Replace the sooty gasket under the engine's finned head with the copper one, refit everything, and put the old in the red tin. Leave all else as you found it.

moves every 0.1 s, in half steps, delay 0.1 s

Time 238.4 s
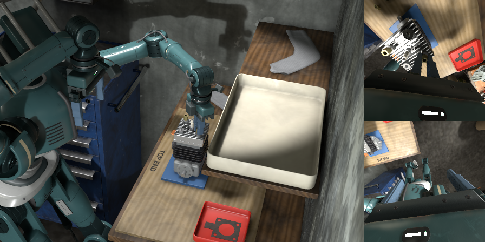C536 R448681503500600499470499405110e390655465 L523757582499600500536500407013e485707646

L501500502499606498500
L501500502499606498500
L501500502499604498500
L501500502499556498510
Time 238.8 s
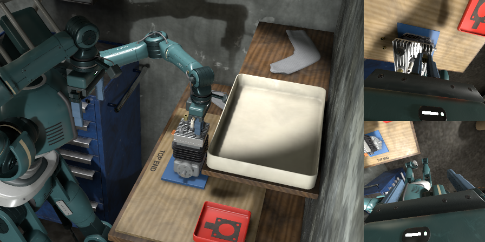C536 R448681503500600499470499405110e390655465 L523757582499600500459500409013e485708646

L501500502499474498509
L501500502499416498500e497492505
L500500500500398500500
L499500498498394501500
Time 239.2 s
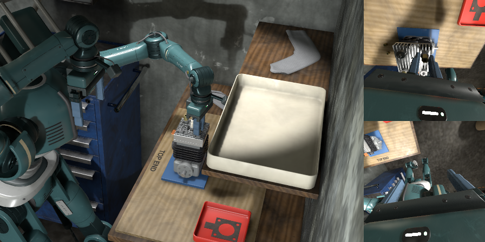C536 R448681503500600499470499405110e390654465 L523757583500600501463500407022e485708647

L499502498498394501500
L500500500500394500500e498492501
L501500502500396500500
L500498500498394501500
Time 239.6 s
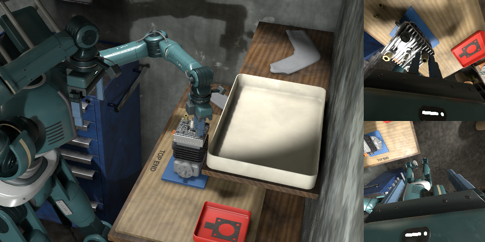C536 R448681503500600499470499405110e390654465 L523757582500600500540500408022e485707647

L500500500499394502500e498492501
L500500500501396502500
L500500500500396500500
L500500500500442500478
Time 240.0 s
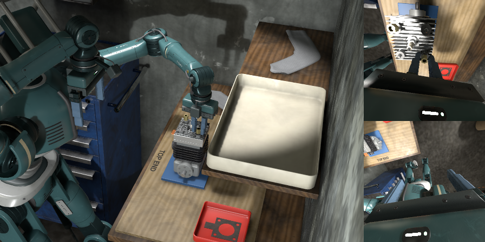C536 R448681503500600499470499405110e390655465 L523757582500600500593500464022e485705647

L500500500500526500500
L500500500500584500500
L500500500499602498500e500500500
L500500500499606498500
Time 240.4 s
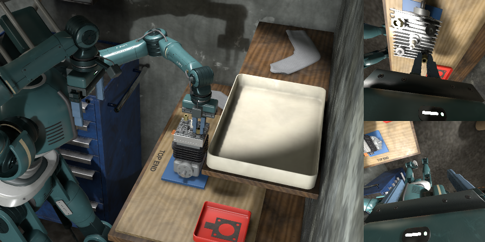C536 R448681503500600499470499405110e390654465 L523757582500600500592500460013e485706647

L500500500499606498500
L500500500499606498500
L498500501501604498500
L498500501499606498500
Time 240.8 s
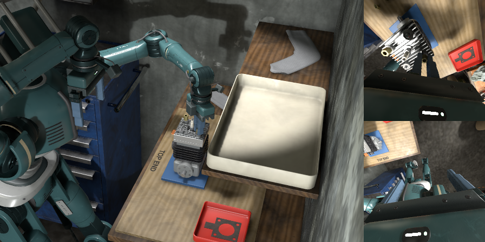C536 R448681503500600499470499405110e390655465 L523757582499600500536500407013e485707646

L498500501499606498500e499498502
L498500501499604498500
L499500502499604498500
L499500502499582498500
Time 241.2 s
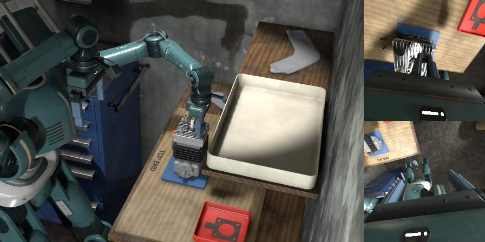C536 R448681503500600499470499405110e390655465 L523757582500600500459500409013e485707646

L499500502499540498500
hold
hold
L499500502500456500510
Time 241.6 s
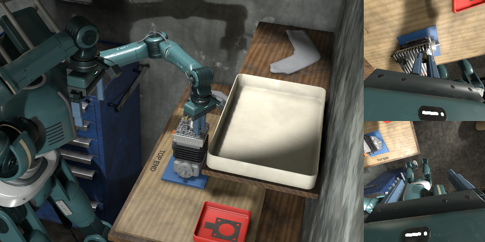C536 R448681503500600499470499405110e390655465 L523757582500600500429500430013e485708646

L499500502500412500509
L501500502500396500500
L500500500498396501500e497488503
L499500498498394501500
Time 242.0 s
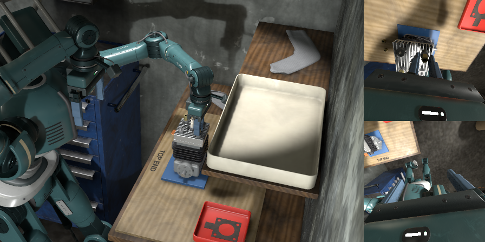C536 R448681503500600499470499405110e390655465 L522757583500600501472501404022e485708647

L500500500500394500500
L500500500501396502500
L500500500499396502500
L500500500498394501500
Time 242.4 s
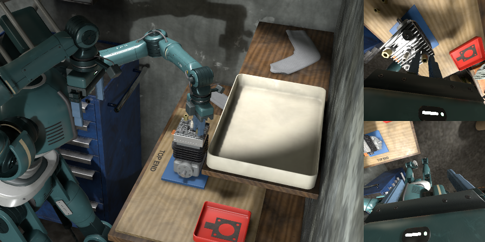C536 R448681503500600499470499405110e390655465 L523757582500600500549500413022e485706646

L500500500500396500500
L500500500500396500500e498490501
L500500500500408500478
L500500500500482500500
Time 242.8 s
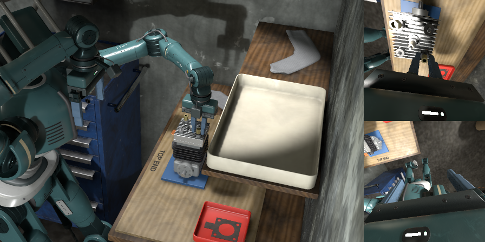C536 R448681503500600499470499405110e390654465 L522757582500600500596500474022e485705647

L500500500500562500500
L500500500500598500500
L500500500500604500500e500502500
L500500500499604498500
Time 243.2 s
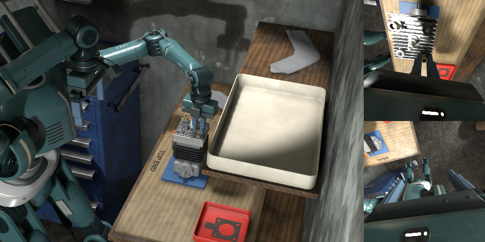C536 R448681503500600499470499405110e390654465 L522757582500600500587500451013e485706647

L500500500499606498500
L500500500499606498500
L500500500499604498500
L501500502499606498500e499500502
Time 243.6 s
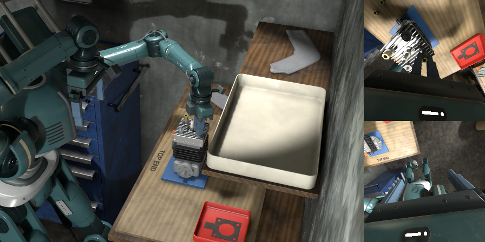C536 R448681503500600499470499405110e390655465 L523757582499600500527500404013e485707646

L501500502499604498500
L501500502499604498500
L501500502499590498510
L501500502499518498509
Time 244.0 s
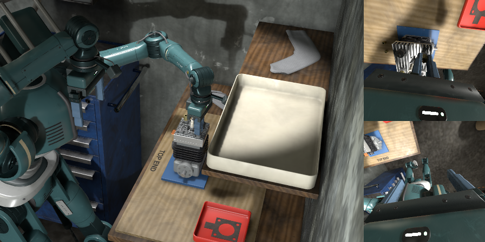C536 R448681503500600499470499405110e390655465 L523757582499600500450500413013e485708646

L500500500500440500500
L499500498500402500500e498490501
L499500498498394501500
L500500500498396501500
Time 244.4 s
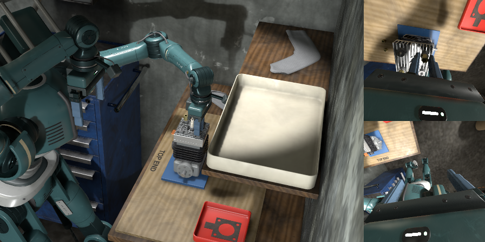C536 R448681503500600499470499405110e390655465 L523757582500600501473501404022e485708646

L501500502499394502500
L500500500501394502500
L500500500500394500500e498490501
L500500500500396500500
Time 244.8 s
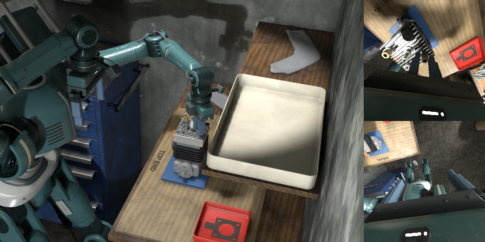C536 R448681503500600499470499405110e390655465 L523757582499600500549500413022e485707647

L500500500498396501500
L500500500498396501500
L500500500500410500478
L500500500500484500500
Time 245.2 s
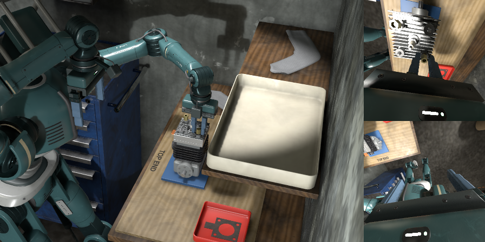C536 R448681503500600499470499405110e390654465 L523757582500600500597500474022e485706647

L500500500500562500500e501500498
L500500500500598500500
L500500500500604500500
L500500500501606498500
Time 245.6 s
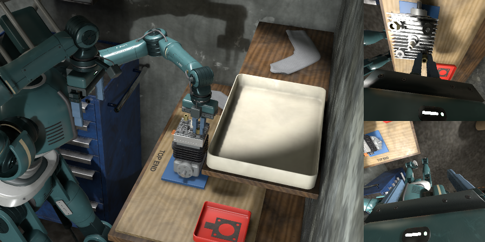C536 R448681503500600499470499405110e390654465 L523757582500600500587500451013e485706647

L500500500501606498500e500500500
L500500500499606498500
L500500500499604498500
L498500501499604498500
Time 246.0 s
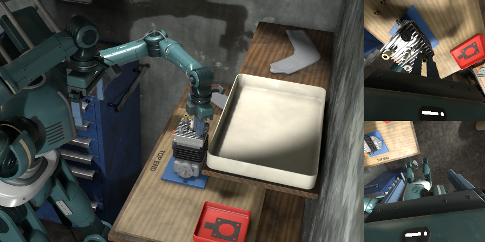C536 R448681503500600499470499405110e390654465 L523757582499600500527500404013e485707646

L499500502499604498500
L499500502499606498500
L499500502499592498510e499498502
L501500502499518498509
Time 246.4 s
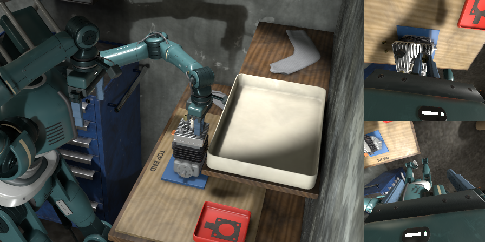C536 R448681503500600499470499405110e390654465 L523757582499600500451500413013e485709646

L500500500499438498500
L500500500500402500500
L500500500498396501500
L500500500498396501500
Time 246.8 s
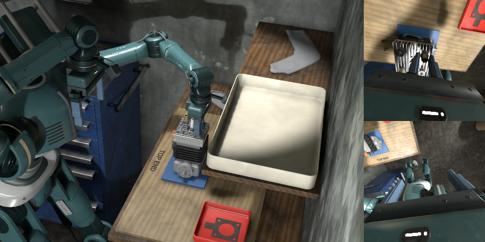C536 R448681503500600499470499405110e390654465 L522757582500600501473501404022e485708647

L500500500500394500500e498490501
L500500500500394500500
L499500498498394501500
L500500500499394502500
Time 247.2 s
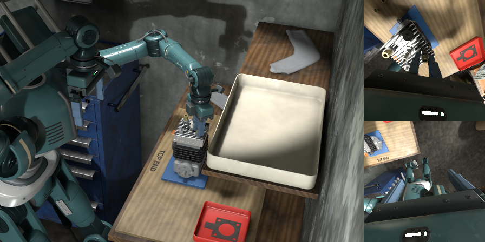C536 R448681503500600499470499405110e390654465 L523757582500600500549500413022e485706647

L500500500501394502500
L500500500500396500500e498486499
L500500500500410500478
L500498500500482500500
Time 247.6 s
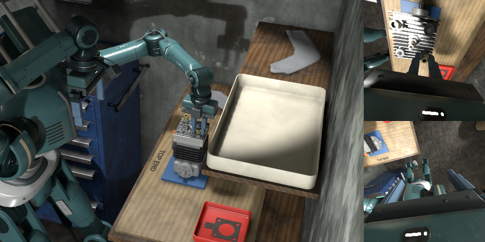C536 R448681503500600499470499405110e390655465 L522757582500600500596500474022e485705647

L500500500500562500500
L500500500500598500500
L500502500500606500500
L500502500499604498500
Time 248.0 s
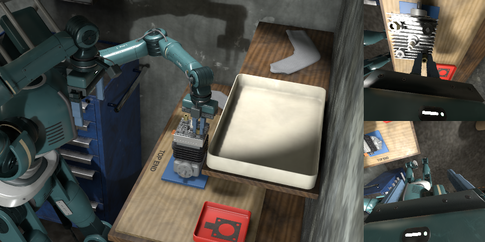C536 R448681503500600499470499405110e390655465 L523757582500600500587500451013e485706647

L500502500499604498500
L500502500499606498500e500498500
L498502501499606498500
L498502501499604498500
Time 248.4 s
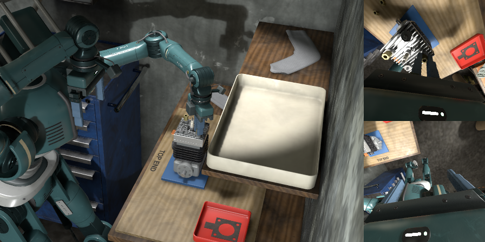C536 R448681503500600499470499405110e390655465 L523757582499600500526500404013e485707646

L498500501499606498500
L499500502499606498500
L499502502499598498500
L499500502499562498500
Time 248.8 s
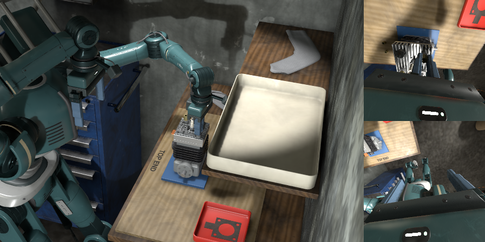C536 R448681503500600499470499405110e390655465 L523757582499600500450500413013e485708646

hold
hold
hold
L499500502500456500510
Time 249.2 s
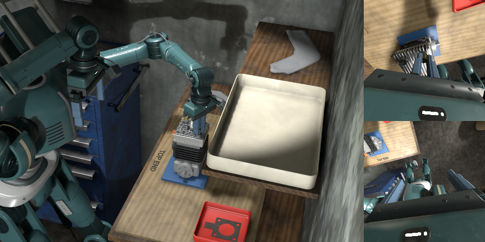C536 R448681503500600499470499405110e390655465 L523757582500600500428500430013e485709646

L499500502500412500509e497488503
L500500500500396500500
L502500499498394501500
L500500500498394501500
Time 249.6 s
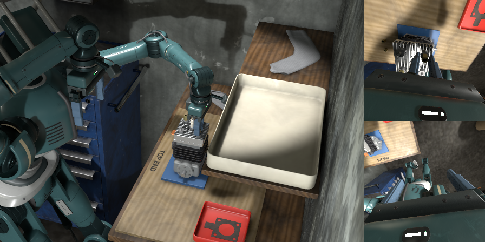C536 R448681503500600499470499405110e390655465 L522757582500600501472500404022e485707646

L500500500500396500500
L500500500500396500500
L500500500500394500500e498490501
L500500500498396501500
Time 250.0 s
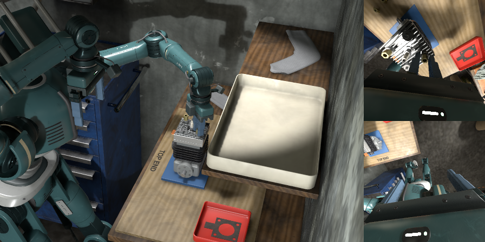C536 R448681503500600499470499405110e390655465 L522757582500600500549500413022e485707647

L500500500498394501500
L500500500501394502500
L500500500501410502478
L500500500500482500500
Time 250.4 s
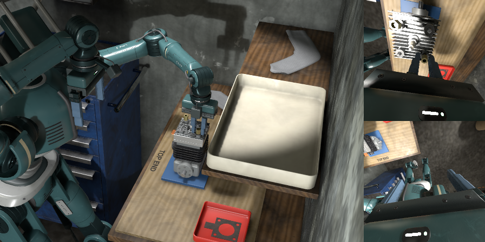C536 R448681503500600499470499405110e390654465 L522757582500600500596500474022e485706647

L500500500499562498500e500500500
L500500500499598498500
L500500500499606498500
L500500500499606498500
